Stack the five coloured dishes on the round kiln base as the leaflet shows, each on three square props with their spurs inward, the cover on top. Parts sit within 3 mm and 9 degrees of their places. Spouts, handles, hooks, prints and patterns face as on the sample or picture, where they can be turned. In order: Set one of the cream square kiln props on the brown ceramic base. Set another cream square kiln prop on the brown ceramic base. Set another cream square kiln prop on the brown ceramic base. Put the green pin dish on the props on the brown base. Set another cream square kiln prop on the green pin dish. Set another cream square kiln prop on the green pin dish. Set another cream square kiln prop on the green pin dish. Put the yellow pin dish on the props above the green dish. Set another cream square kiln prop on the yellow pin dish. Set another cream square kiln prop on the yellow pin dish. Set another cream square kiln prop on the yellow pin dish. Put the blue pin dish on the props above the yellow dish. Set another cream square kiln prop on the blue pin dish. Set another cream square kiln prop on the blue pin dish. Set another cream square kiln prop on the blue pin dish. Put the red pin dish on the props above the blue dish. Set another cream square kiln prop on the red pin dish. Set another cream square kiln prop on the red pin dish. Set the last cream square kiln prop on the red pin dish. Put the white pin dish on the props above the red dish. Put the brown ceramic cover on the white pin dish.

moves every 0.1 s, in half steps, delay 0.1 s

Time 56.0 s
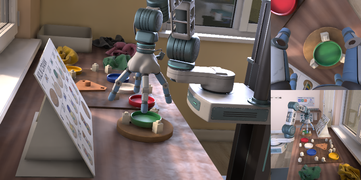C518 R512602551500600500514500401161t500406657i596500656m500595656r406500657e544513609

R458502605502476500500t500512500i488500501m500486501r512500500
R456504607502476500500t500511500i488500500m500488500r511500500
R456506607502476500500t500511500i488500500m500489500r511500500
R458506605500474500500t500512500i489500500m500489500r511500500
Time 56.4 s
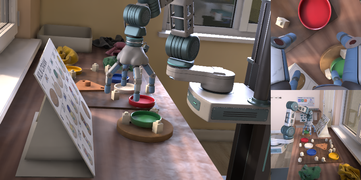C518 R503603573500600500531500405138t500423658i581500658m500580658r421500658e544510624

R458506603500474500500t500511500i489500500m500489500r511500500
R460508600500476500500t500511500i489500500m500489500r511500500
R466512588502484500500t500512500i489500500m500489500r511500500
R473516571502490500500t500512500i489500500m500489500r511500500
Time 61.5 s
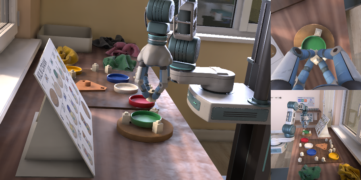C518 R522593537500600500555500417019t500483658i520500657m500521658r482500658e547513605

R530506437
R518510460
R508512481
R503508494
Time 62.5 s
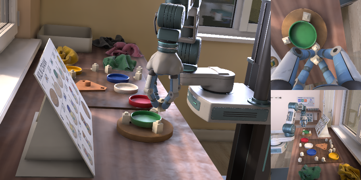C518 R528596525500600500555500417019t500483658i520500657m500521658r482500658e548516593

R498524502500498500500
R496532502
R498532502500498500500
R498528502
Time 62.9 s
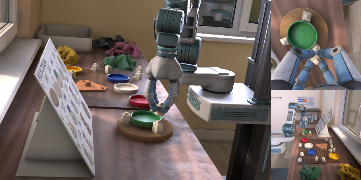C518 R528600525500600500556500417019t500483658i520500657m500521658r482500658e548517592

R500522502
R500516500i489500495m499486494
R500512498
R500510500
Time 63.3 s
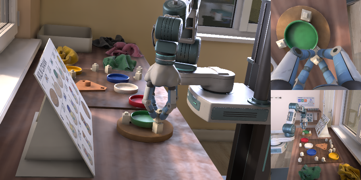C518 R528605525500600500557500418019t500483658i519500657m500521658r482500658e547518591

hold
R500502500
hold
hold
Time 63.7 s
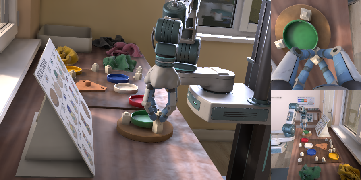C518 R528607525500600500557500418019t500483658i519500657m500521658r482500658e547518591

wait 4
R500500502t500505498i494500497m499492497r508500497
R500496502t500501500i499500500m500499500r501500500
R500490500t500498500i502500500m500502500r498500500
R500478500t500496500i504500500m500504500r496500500
R499460506t500491499i508500499m500507499r493500499
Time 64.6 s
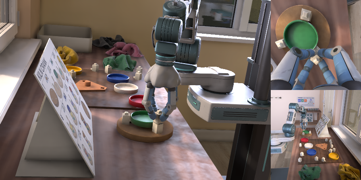C518 R528605525500600500557500418022t500481658i521500658m500523659r480500659e547518591

R494446519t500483499i516500500m500515499r484500499
R481452550t500486499i511500500m500511499r487500499
R468466582500504500500t500492500m500506500
R462484600500510500500i502500500m500501500r497500500
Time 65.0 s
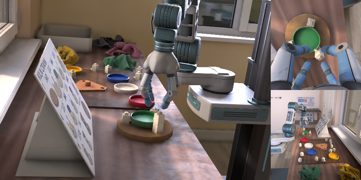C518 R525596532500600500556500417050t500466657i534500657m500535658r466500658e548515597

R462496604500514500500
R462504604500518500500
R460506606502520500500
R460506606502522500500
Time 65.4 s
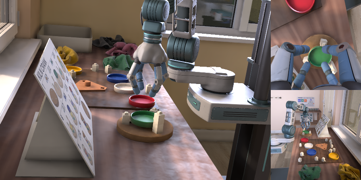C518 R517595554500600499547500412051t500465658i535500657m500535658r465500658e547510615

R460506604502522498500
R460506604500522500500
R460506604500522500500
R462506604502520500500
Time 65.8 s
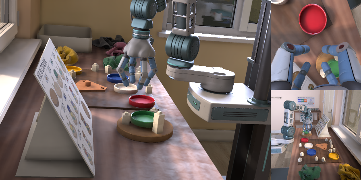C518 R509597576500600499532499405051t500465658i535500657m500535658r465500658e549508630

R460506604502520500500
R460506604502522500500
R460506606500522500500
R460508604500522500500
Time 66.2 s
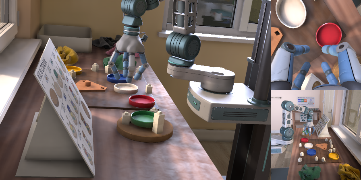C518 R500598598500600500517500401051t500465658i535500657m500535658r465500658e551508642

R460506604502520500500e500502542
R460506604502520500500
R462506604500522500500
R462506604500522502500
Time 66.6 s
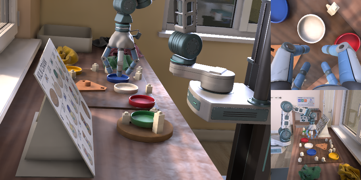C518 R493599618501600500504500400051t500465658i535500657m500535658r465500658e552508650

R460506604502522502500
R460506604502522500500
R460508604500520500500
R460508604500520502500
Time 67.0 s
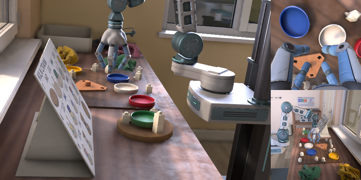C518 R484601642501600500486500401051t500465658i535500657m500535658r465500658e549509656

R460506604500522502500
R460506604502522500500
R460506604502522500500
R462508604502520502500
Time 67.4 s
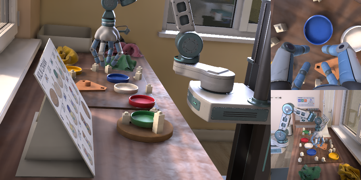C518 R475602665501600500471500404051t500465658i535500657m500535658r465500658e543511663

R462508604500520502500
R462508604500518502500
R462510600502514500500
R468512586502508500500
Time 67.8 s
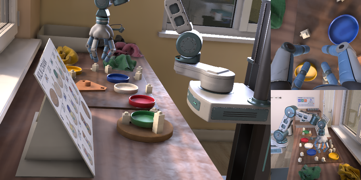C518 R467604687500600499458500409051t500465658i535500657m500535658r465500658e535516671

R473516569500504502500
R482518544
R492518523
R497510506
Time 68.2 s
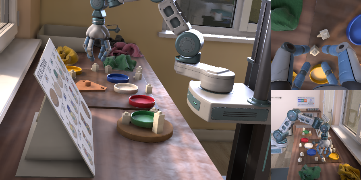C518 R462607699500600499456499410051t500465658i535500657m500535658r465500658e528522678

hold
hold
R500500498
hold
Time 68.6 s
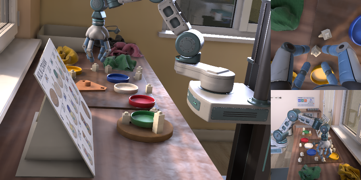C518 R462608700500600500456500410051t500465658i535500657m500535658r465500658e528522678

R500506500t500505500i495500500m500494500r506500500
R500514500
R500526500t500505500i495500500m500494500r506500500
R500536498t500505500i495500500m500494500r506500500
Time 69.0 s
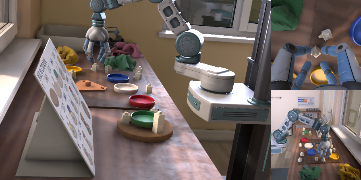C518 R462609700500600500456500410044t500468658i532500657m500531658r468500658e527522678

R502538498t500505500i495500500m500494500r506500500
R502530500t500505500i495500500m500494500r506500500
R500516500t500505500i495500500m500494500r506500500
R500506500t500505500i495500500m500494500r506500500
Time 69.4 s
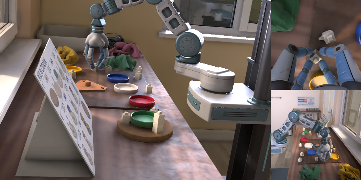C518 R462617700500600500456500410031t500474658i526500657m500525658r475500658e526524679

Rt500505500i495500500m500494500r506500500
Rt500505500i495500500m500494500r506500500
Ri495500500m500499500r501500500
Rt500502499i499500499m500497498r503500498
Rt500505497i494500496m500491495r509500495
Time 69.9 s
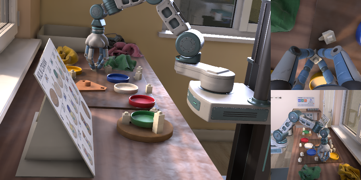C518 R462617700500600500456500410021t500480658i521500658m500519659r481500659e525524679

Rt500509496i489500494m500485493r515500493
R500494500t500508496m500487494r513500494
R500486500i490500496r512500495
R500470498
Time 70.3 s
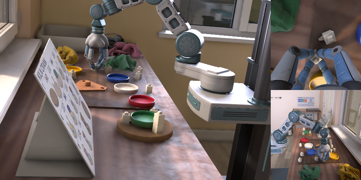C518 R462617700500600500456500410019t500481658i520500657m500518658r482500657e525524679

R502450496
R508438481
R521436452500496500500
R533448422500486498500e547464467
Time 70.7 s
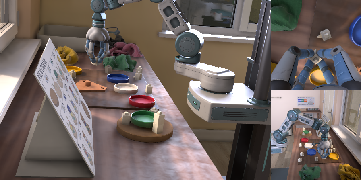C518 R463608698499600500456499410019t500481657i520500657m500518658r482500658e529521677

R541466406500476498500
R545482401500470498500t500508497i489500495m500486494r513500494
R546490397500466500500t500509496i487500494m500484493r515500493
R546492395500464500500t500510495i486500493m500483492r516500492
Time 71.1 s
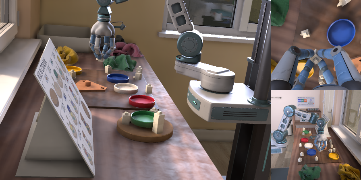C518 R471600680500600500470500405019t500481657i520500657m500518658r482500658e539514669

R546494395500464498500
R546494395500464498500m500483491
R546494395498464498500
R546492397498462498500
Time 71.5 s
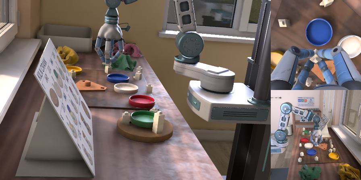C518 R479599661500600501492501400018t500481657i519500657m500518658r482500658e549509662

R544494397500462498500
R544494397500464498500
R546494395498464498500t500507497i491500496m500488494r512500494
R546492395498464500500t500508496i489500495m500486493r513500493
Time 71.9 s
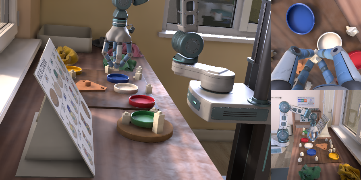C518 R489597639500600501519501402018t500481657i519500657m500518658r482500658e555508657

R546492397500464500500t500507497i491500496m500488494r512500494
R544492397500464498500
R544494397500464498500
R544494395498464500500
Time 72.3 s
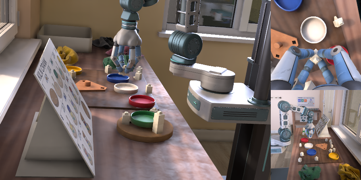C518 R500596615500600501547501412019t500481657i520500657m500518658r482500658e556507652

R546494395498464500500
R546492397498464498500
R546494397500464498500
R544494397500464500500i490500495m500487493
